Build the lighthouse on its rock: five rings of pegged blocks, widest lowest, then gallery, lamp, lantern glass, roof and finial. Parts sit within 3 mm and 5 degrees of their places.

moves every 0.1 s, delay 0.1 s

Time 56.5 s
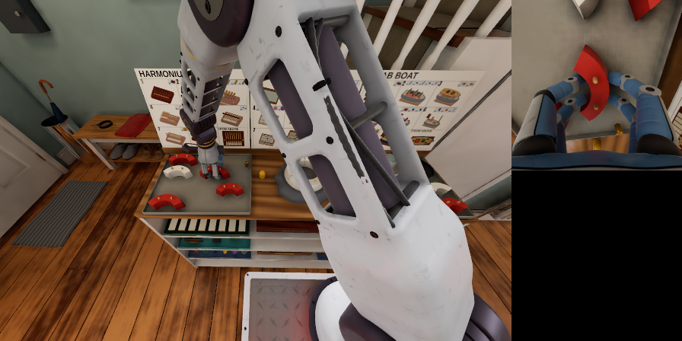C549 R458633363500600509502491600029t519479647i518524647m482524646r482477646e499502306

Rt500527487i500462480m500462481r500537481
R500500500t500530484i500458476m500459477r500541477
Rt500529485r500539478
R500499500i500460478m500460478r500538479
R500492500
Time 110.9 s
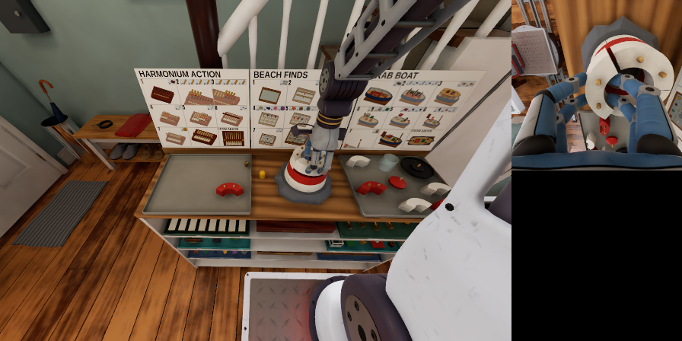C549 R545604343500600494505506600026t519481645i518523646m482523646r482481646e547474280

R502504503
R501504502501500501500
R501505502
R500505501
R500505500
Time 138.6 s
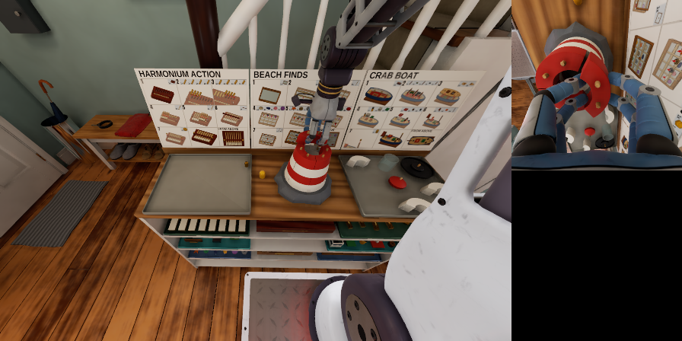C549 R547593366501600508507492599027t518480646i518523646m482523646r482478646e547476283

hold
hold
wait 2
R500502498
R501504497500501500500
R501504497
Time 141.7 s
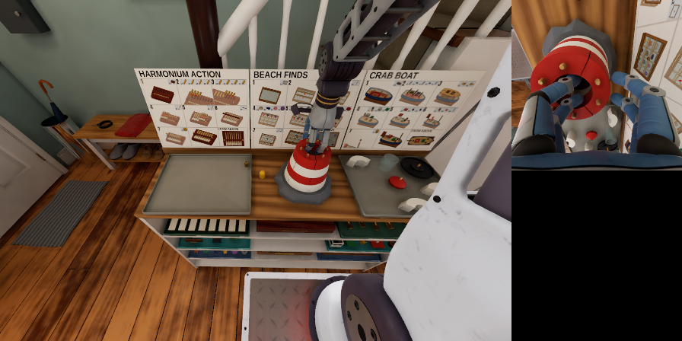C549 R547597364501600508508492599044t518470647i518530647m482530647r482470647e547476285

R514475494499500497500t500501500i500498500m500498500r500501500
R526485490499500495500t500503499i500496499m500496499r500504499
R540494484498500492500t500499501i500502501m500502501r500498501
R550498479498499490500
R556501476497499488500
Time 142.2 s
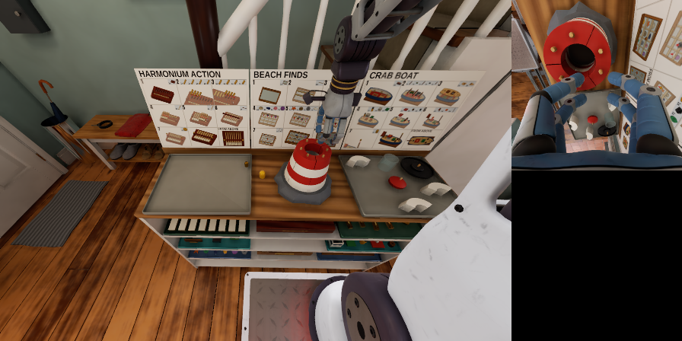C549 R558587360508599507507492599033t518475646i518524646m482524646r482476646e549473277

R558502475498499488500i500501500
R559509476498500488500
R559516476498500487500
R559526476497500487500t500500499
R559533475497499487500
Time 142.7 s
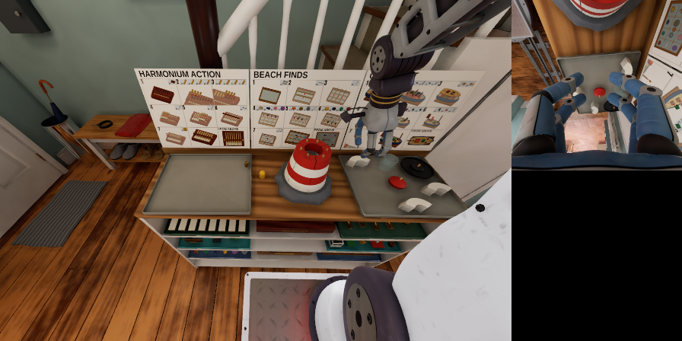C549 R591592347530595503505495600036t518474647i518526647m482525647r482474647e555473274

R560537475498499487500
R559538475498499487500
R559538476498500488500
R557538476498500488500
R553536478499499489500
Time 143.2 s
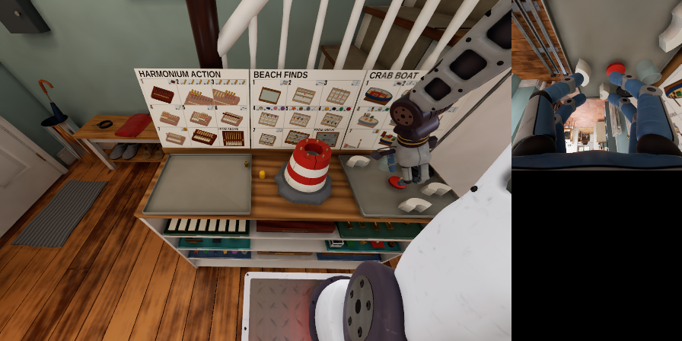C549 R619608335547588500503498600036t518474646i518526647m482525647r482474647e565477284

R545533481499499490500
R532524487499499492500
R519515492
R509507496500500497500
R505504498
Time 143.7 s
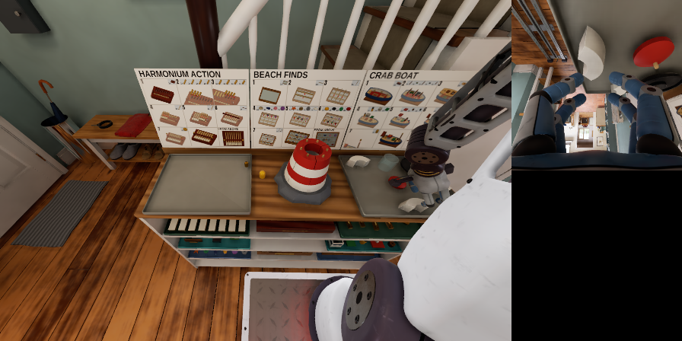C549 R639622327559581499502500600036t518474646i518526647m482525647r482474647e579486294

hold
hold
hold
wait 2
R501503501500499500500
R501507501500498501500
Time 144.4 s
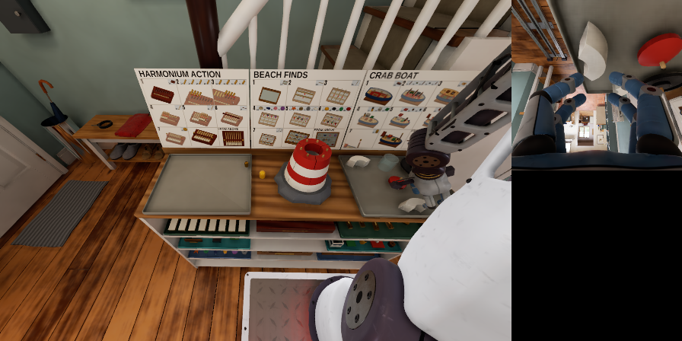C549 R641623326560580499502500600036t518474646i518526647m482525647r482474647e580487295

R501513501
R500515500t500501500i500498500m500498500r500502500
R500514500t500504500i500495500m500495500r500505500
R500509500m500495500r500505500
R500505500t500504500i500495500m500495500r500505500
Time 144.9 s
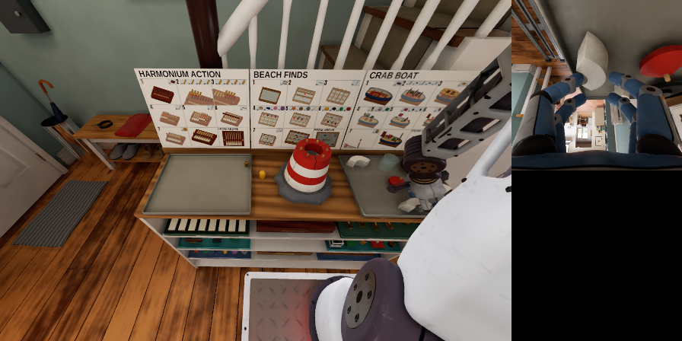C549 R641629327559581500500500600031t518476646i518523647m482523647r482477647e584491299

Rt500504500i500495500m500495500r500505500
R500500500t500504500i500499500m500495500r500505500
Rt500499500m500495500r500505500
Rm500495500r500505500
Rm500495500r500505500
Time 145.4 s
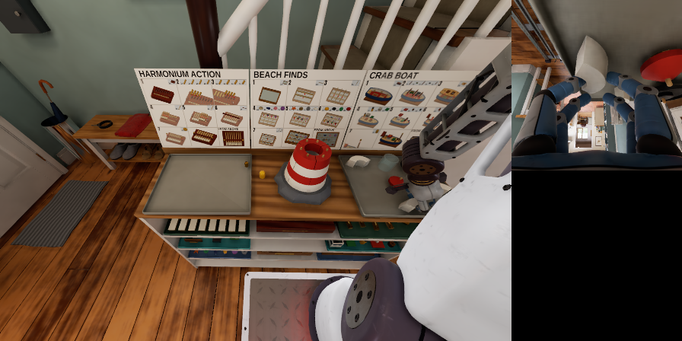C549 R641630327559581500501500600027t518478647i518522647m482516647r482484647e584491299

Rm500495500r500505500
Rm500494500r500505500
Rm500494500r500506500
Rm500494500r500506500
Rm500497499r500503499
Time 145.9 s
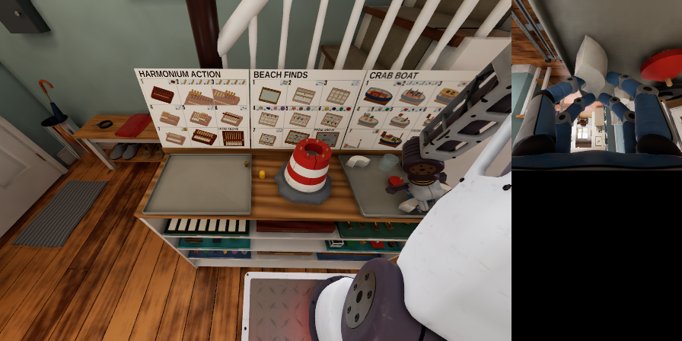C549 R641630327559581500500500600028t518478646i518521647m482508647r482492647e584491299

Rt500512497i500482494m500484492r500515492
Rt500523490i500467484m500470480r500530480
Rt500530484i500458474m500461469r500538470
Ri500459475m500463471r500537471
Rt500529485i500459475m500462471r500538472
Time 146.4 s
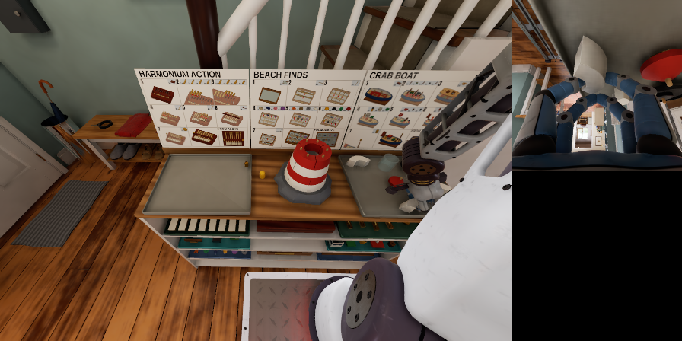C549 R641630327559581500500500600022t518480646i518518646m482504645r482495645e584491299

hold
hold
R500493500
R498483501500501500500
R490468504500504499500
R480457508500508500500
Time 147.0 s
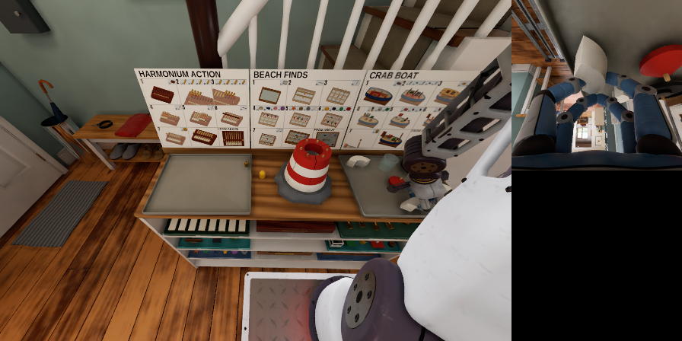C549 R641627327559580500501500600021t518481645i518518646m482504645r482495645e583489297

R466451513500514500500
R456452517500518500500
R446452521500521500500
R440449523501524501500
R435449525500526501500
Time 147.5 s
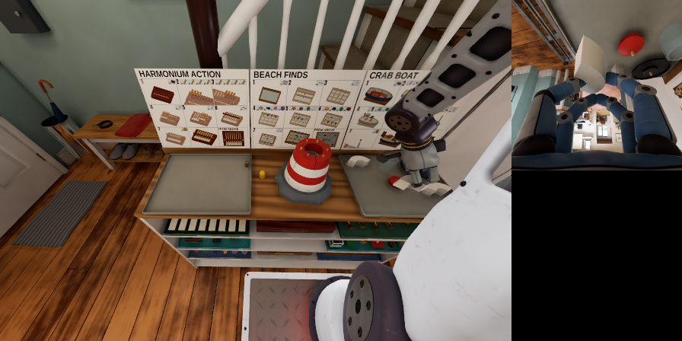C549 R623603333558580486525499597021t518481645i518518646m482504645r482495645e564479288

R434451525500526501500
R434463525500526501500
R435476525500527500500
R436489525499527500500
R436496524500527500500
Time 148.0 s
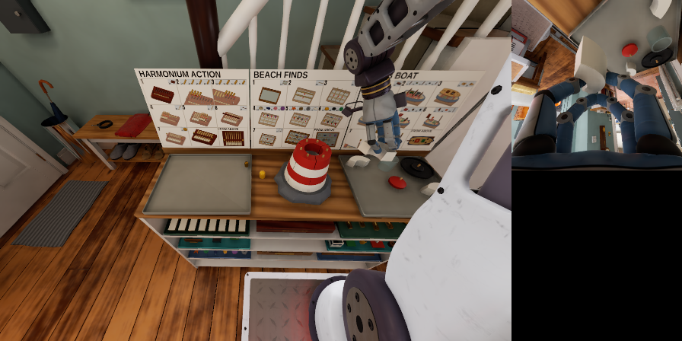C549 R589582345545581464565498576021t518481645i518518646m482504645r482495645e552478290

R440500523500525500500
R445501522500523500500
R459503516500518500500
R474506510500512500500
R487506505500506500500
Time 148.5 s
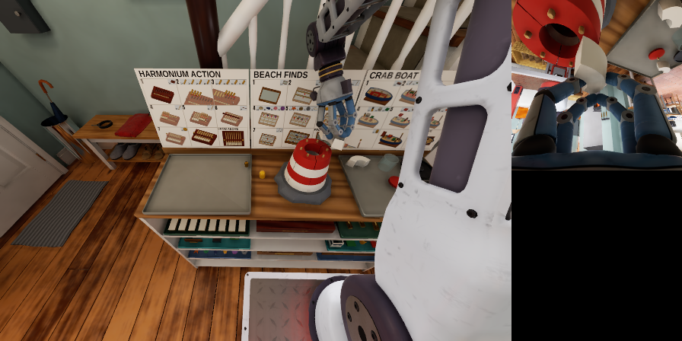C549 R560582355528582449589498545021t518481645i518518646m482504645r482495645e545486303

R493505503500503500500
hold
R500501501500501500500
hold
hold
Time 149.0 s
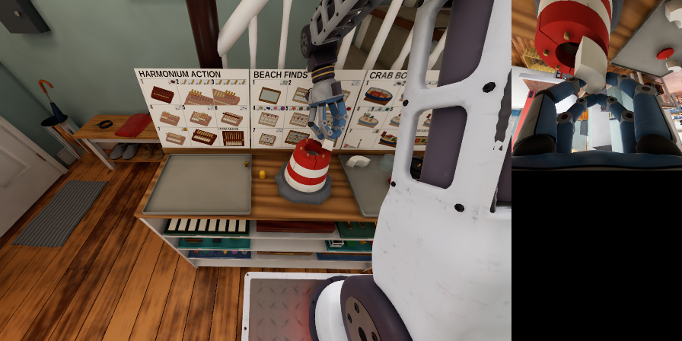C549 R556583356525581447592498540021t518481645i518518646m482504645r482495645e544487306

hold
R500502500500500499500
R500503500
R500505499500499498500
R501504499
R501505500
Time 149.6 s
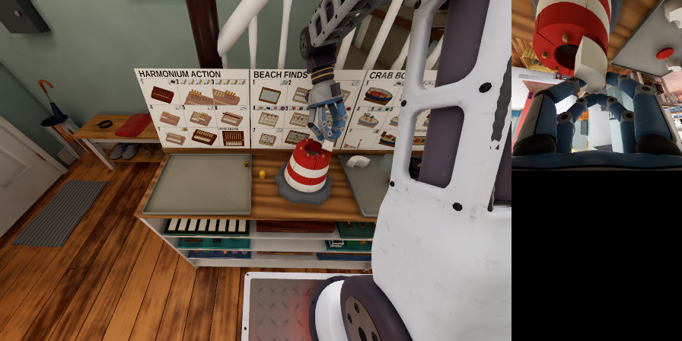C549 R556585356526581448592497540021t518481645i518518646m482504645r482495645e544488306

R501505500
R500505500
R500505500
R500505500
R500505500
